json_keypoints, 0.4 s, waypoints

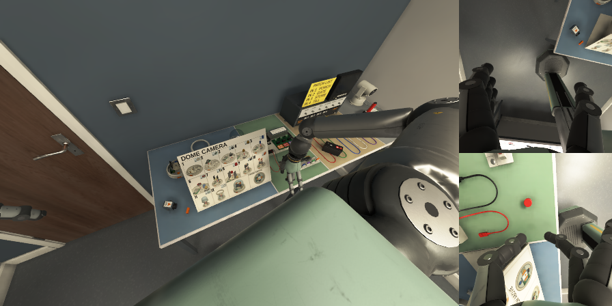R 315 -495 68, -1 -1 -100, -97 23 1, 29, tips 0 -24 145, 23 103 129, 0 22 147, -23 101 131. L 381 299 467, 0 0 -100, 0 -100 0, 126, tips 0 76 145, 23 -74 147, 0 -74 147, -23 -74 147. Base. Camera 119 -40 758, 53 -32 -78, -52 -86 0
{"right": {"points": [317.0, -494.1, 188.2, 339.1, -501.0, 68.0, 291.8, -490.0, 68.5], "thumb": [0.0, -24.1, 144.6], "index": [23.0, 103.0, 128.8], "middle": [0.0, 22.1, 146.6], "ring": [-23.0, 101.1, 130.5]}, "left": {"points": [381.5, 299.1, 586.8, 381.2, 226.3, 466.7, 381.3, 372.4, 466.9], "thumb": [0.0, 75.7, 144.9], "index": [23.0, -74.0, 146.6], "middle": [0.0, -74.0, 146.6], "ring": [-23.0, -74.0, 146.6]}, "base": [0.0, 0.0, 0.000]}

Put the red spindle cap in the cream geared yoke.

{"right": {"points": [316.3, -531.4, 165.9, 335.2, -547.0, 45.8, 294.8, -518.7, 46.0], "thumb": [0.0, -24.6, 144.7], "index": [23.0, 102.8, 128.9], "middle": [0.0, 22.9, 146.3], "ring": [-23.0, 102.7, 129.1]}, "left": {"points": [381.2, 299.6, 586.8, 381.0, 226.6, 466.8, 381.1, 372.7, 466.8]}, "base": [-0.1, 0.1, 0.000]}
